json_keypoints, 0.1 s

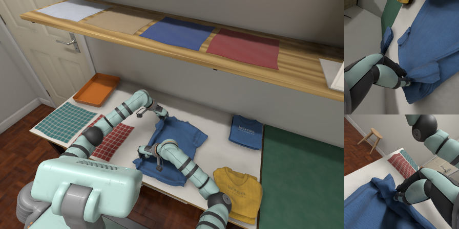R 468 100 838, 0 27 -96, 0 96 27, 0, tips 12 31 105, 18 42 105, 3 43 106. L 715 97 877, 29 2 -96, -18 98 -4, 1, tips 13 -31 106, 18 -45 106, 3 -44 106. Base. Camera 103 -170 1641, 64 22 -74, 38 -92 5
{"right": {"points": [468.0, 68.3, 953.4, 467.8, 90.6, 835.1, 467.9, 109.9, 840.4], "thumb": [12.3, 30.7, 105.1], "index": [18.4, 41.8, 105.4], "middle": [3.0, 43.0, 106.3]}, "left": {"points": [680.9, 95.3, 992.4, 713.4, 107.8, 877.0, 717.2, 87.0, 877.8], "thumb": [13.4, -30.7, 105.9], "index": [18.3, -44.7, 106.1], "middle": [2.6, -44.1, 106.1]}, "base": [0.0, 0.0, 0.000]}

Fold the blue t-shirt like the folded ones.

{"right": {"points": [467.9, 61.0, 952.1, 468.2, 86.2, 834.3, 468.2, 105.6, 840.2], "thumb": [18.5, 71.9, 79.4], "index": [13.3, 13.4, 87.6], "middle": [5.2, 26.5, 96.3]}, "left": {"points": [678.7, 78.8, 986.8, 713.9, 92.7, 872.4, 717.1, 73.0, 872.8], "thumb": [19.5, -75.0, 78.0], "index": [14.4, -16.7, 89.0], "middle": [4.7, -29.3, 97.1]}}
